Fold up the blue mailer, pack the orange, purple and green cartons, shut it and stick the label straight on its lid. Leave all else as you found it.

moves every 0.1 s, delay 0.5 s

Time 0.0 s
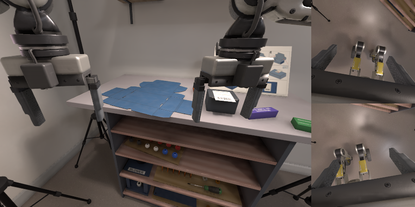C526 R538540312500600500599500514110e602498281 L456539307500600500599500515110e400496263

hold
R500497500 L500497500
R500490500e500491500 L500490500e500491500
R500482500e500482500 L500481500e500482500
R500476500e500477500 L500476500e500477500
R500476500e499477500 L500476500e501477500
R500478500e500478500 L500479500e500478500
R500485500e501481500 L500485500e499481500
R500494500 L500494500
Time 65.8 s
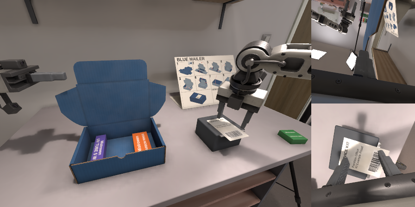C526 R568562342512597519569506428064e612513280 L436523341597501525475502597000e380529255

R565502505498521499500
R561504505499521499500
R555509506499519499500
R536527505499512499500
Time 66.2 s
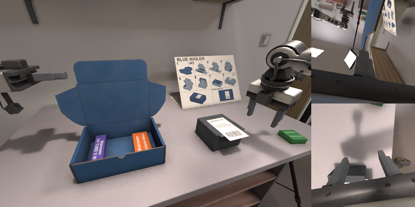C526 R596562345517598512543504410064e618518274 L436522342596500526474502596000e380529255

R516543503
R505533501
R501512501
hold
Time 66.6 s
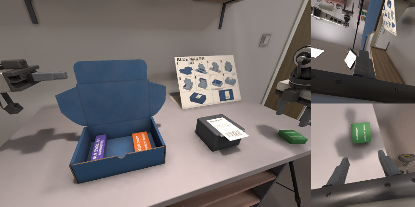C526 R627564347520598503510501400064e619521275 L436522342596500526474502596000e380529255

hold
R499500500
hold
R500500500500500500518 L500500500500500500535
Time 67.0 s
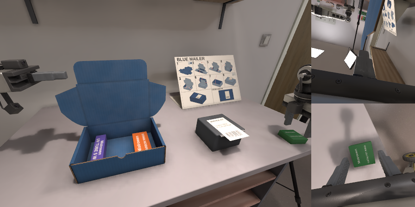C526 R634577347521598500502499400064e619525275 L436523342596500526474502596000e380529255

hold
hold
hold
R500504500 L505500501
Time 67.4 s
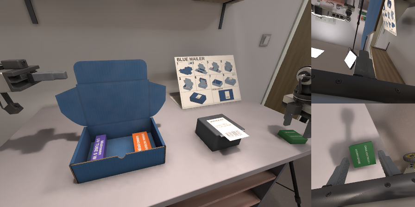C526 R634577348521598500503500400064e619525275 L436522342596500526474502596000e380529255

R500512501 L515500504
R501519501 L523500507
R501521501 L526500507
R501516501 L519500505
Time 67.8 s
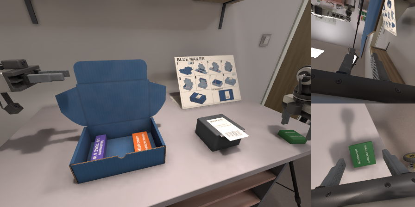C526 R634577348521598500503500400082e619525275 L436523342596500526474502596035e380529255

R500507500 L509500502
hold
hold
R500500500
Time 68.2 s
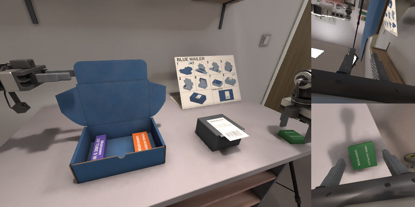C526 R634581348521598500503500400082e619526276 L442522343597500526474502596035e381529257

hold
R500500500500500500469 L500500500500500500465
hold
hold
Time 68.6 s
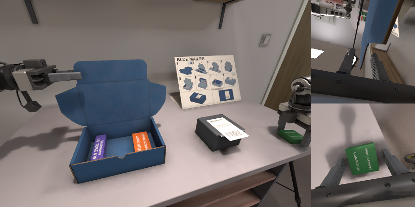C526 R634585348521598500503500400082e619527276 L447523345596500526474502596035e382529259

hold
R500496500
R500473501500500500495 L500502499503500500500
R499450501 L501504498508500502500
R491444500500496500500 L502505494525500506500
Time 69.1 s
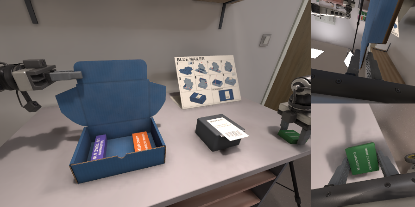C526 R634585348521598500503500400055e619527276 L447523345596500526474502596002e382529259

R481454499500492500500 L502507491541501511500e495509492
R462472499500483500500 L503510489550501513500e494511490
R445489499500475500500 L503512490553500514500e494513490
R437498499499471500500 L502515492554500514500e495516492
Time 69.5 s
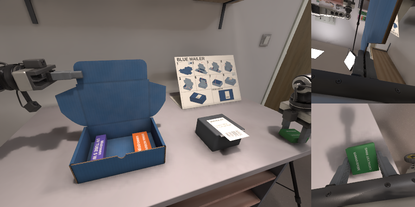C526 R634578348521598501503500400055e619524276 L447523344596500526474499596002e382529259

R435500498499471500500 L501517494553500515500e496516494
R433500498500471500500e497498503 L501518496553500515500e498516497
R433501498500471501500e492491509 L501518498550500514500e499522500
R434501499499470501500 L500513500532500509500e501518501
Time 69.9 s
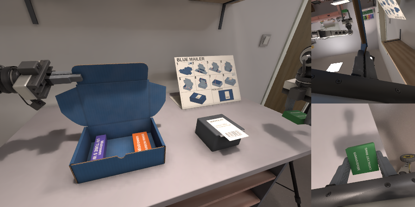C526 R622562348520598505521501402055e619521275 L448524340597500526479442578002e379534255

R434500499499470500500 L500507501508500503500e501509501
R433500498500471500500 L499499501481500496500e501500503
R433500498500471501500 L499494502460500490500
R434500497500471501500 L499490505451500487500
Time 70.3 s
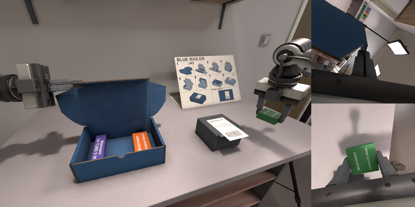C526 R594561347517598513560500420055e617518277 L449529337596500526496401514002e378541254

R434500497500471501500 L498490506452500488500e501486505
R433500497500471500500 L499494504469500492500e500490503
R434500497500471500500 L499498502488500497500e500496501
R434500497500471501500
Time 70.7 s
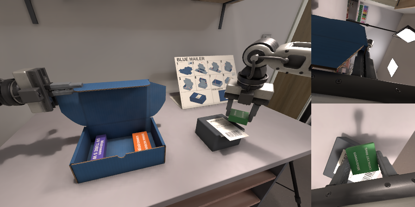C526 R570561346512598518586499448055e611514282 L449530337596500526498400507002e379542254

R438500497500472501500
R461500498500483500500 L500501500
R486500499500494500500
hold
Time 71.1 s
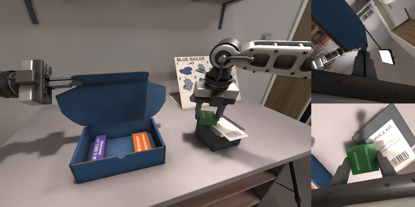C526 R541561344503598521599500489055e599511292 L448525339597500526483423562002e379538255

hold
hold
hold
L500501500500500500533
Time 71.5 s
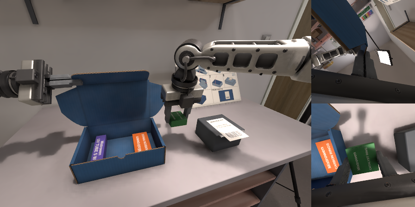C526 R518561343495598520597499525055e585509300 L448526339597500526483425563002e380538255

hold
hold
hold
R487499497e489495502 L487499497
R462499492e469492508 L464499492
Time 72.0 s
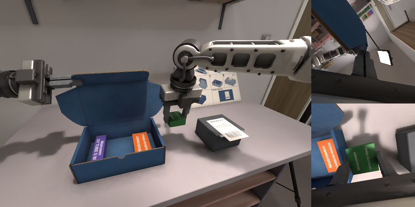C526 R517561343495598520597500526055e585509300 L448526339597500526483424563002e379538255

R443499487e454491511 L451498491494497506500
R436500485e448493510 L454498495483491516500
R438500485500500501500e446495507 L462496499475487524500
R438500485e445498504 L464496501472485527500
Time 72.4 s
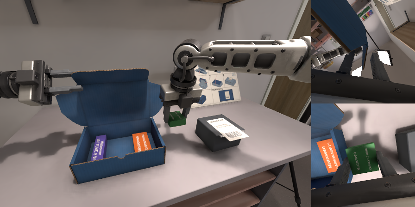C526 R517561343495598520597500526055e584509301 L448526339597500526483424563035e379538255

R444507487e449502501 L463496502472485527500
R455518489 L462495501472485527500
R471533493 L471496500478488522500
R487549497 L487498500489494511500
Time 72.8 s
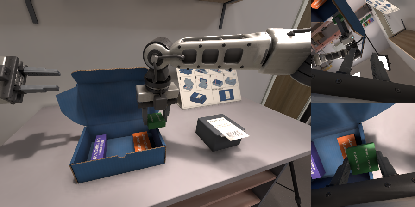C526 R494561337495598520597499526055e562505305 L430525336593519532488433574035e377531248

R497551500 L497501501497498503500
R501537500
R501519500
R501507500
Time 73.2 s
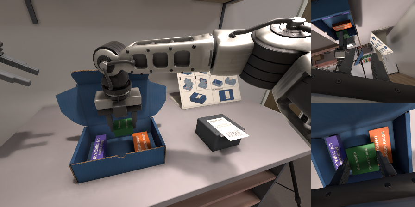C526 R474564332495598520597500526055e547506305 L415523336572561534491460591035e381519252

L501500500
R500500500
hold
R500500500500500500510
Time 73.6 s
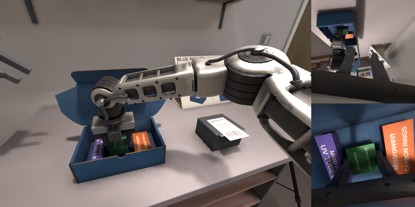C526 R470584331495598520597500526055e543516308 L412522336564571531489468594035e383515255

R500500500500500500509
hold
hold
R501487499 L507503501495497506500
R501464496 L520508503485492515500
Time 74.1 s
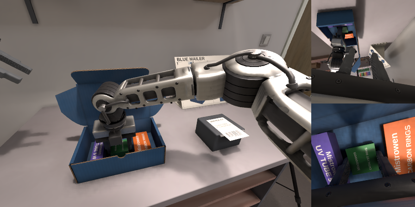C526 R470584331495598520597500526055e543516308 L412522336564570531489468594035e383516255

R504447494 L531511505478488522500e528470523
R507444494 L532512504476487524500e537469529
R514448498498507501500 L527516503480489521500e535478527
R523455502494519503500 L521524503487493513500e521493518
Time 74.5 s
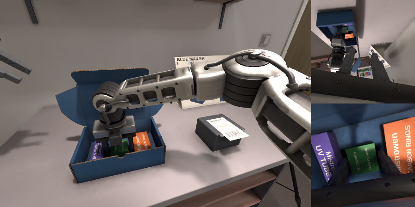C526 R470584331495598520597500526064e543515308 L412522336563571531489469594035e384515255

R533462506491529505500 L516530503494496506500
R541467509490534506500 L512536503
R545469512489536506500e534489493 L508529502
R546470512489537506500 L504514501
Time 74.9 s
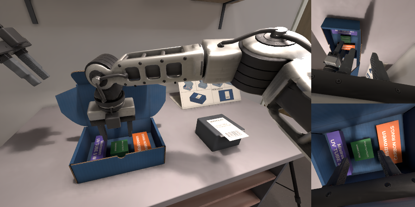C526 R472566329494598520597500526064e545507305 L423527338538591516480491598035e393506264

R546470512489537506500 L501503500
R546471513489537506500
R540473517489536506500
R530477524490534505500
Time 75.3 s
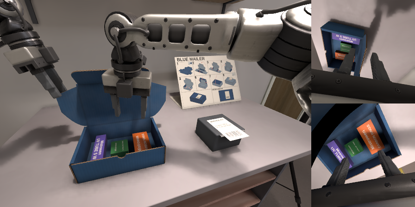C526 R487547332493599510598509481064e560500302 L431541339525597506474500597035e397507269

R516485531491530504500
R501493538493524503500
R492499540495519503500
R488510533496515502500
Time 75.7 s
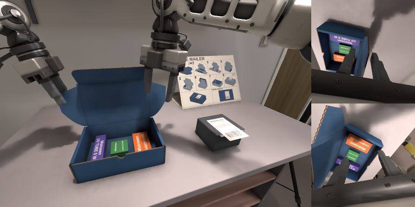C526 R507534338486599499572509432064e573498299 L431543339525597507474500597035e397507269

R487522523497511502500
R487532511
R489536503e510510504
R494525499501500500500
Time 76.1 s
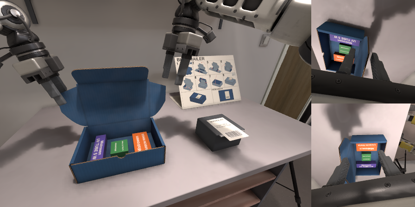C526 R512528352478597494538503408064e562500302 L431543339525597507474500597035e397507269

R498510499
hold
hold
R500500500500500500460 L500500500500500500465
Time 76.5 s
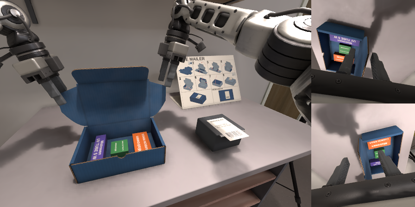C526 R507536360475597493526499403064e557505305 L431543339525597507474500597035e397507269

R500500500500500500460
R500500500500500500460
R500500500500500500474
hold
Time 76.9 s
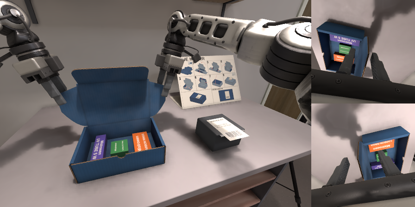C526 R506543359475597494525500403064e559506305 L431542339525597507474500597035e397507269

hold
R500500499499504500500 L500500500499496500500
R500500498498512499500 L501500498497487500500
R499499494498523499500 L502500494498477500500
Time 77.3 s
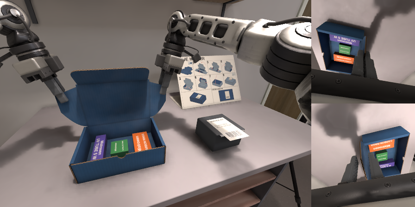C526 R506543359475597494525500403016e559506305 L431542339525597507474500597002e397507269

R499500488501533500500 L505500489501468501500
R498500484503538501500 L509500487503462501500e489488477
R497500483504540501500 L511501487504459501500e493486479
R494501485504541502500 L513501490504459500500e498485484
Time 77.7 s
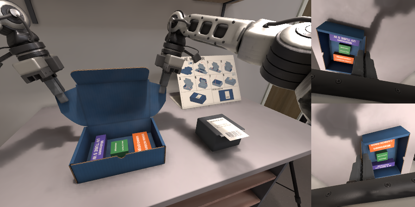C526 R506543359475597494523500403002e560506305 L431542339525597507472500596002e397507269

R492501486504541502500 L514502492504460499500e504484489
R491501487503540503500e494475482 L514502494504460499500
R489502489503540504500 L515502496504460498500
R487502492503540504500 L515502499505460497500
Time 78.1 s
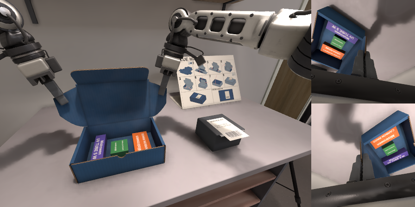C526 R505543354474596508473501404002e572499300 L434542335518596520428499570002e392503259

R486502495503540505500 L515502502505459497500
R489504495507533506500 L513504501509467498500
R496508492514518506500e497485484 L508508496515483501500
R502511489519505506500e513490486 L504512490519496504500
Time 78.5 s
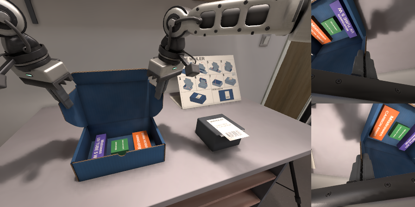C526 R503543349480595525429503430002e573492294 L439543332505595532403497525002e394497256

R504514489521499505500e516495491 L502515488521500506500e489504490
R504515490521498504500e513501497 L501516489521501506500
R504515491520497503500e512508506 L500516491519503506500e491511502
R503513493517497502500e509511511 L500515493516504506500e492514507
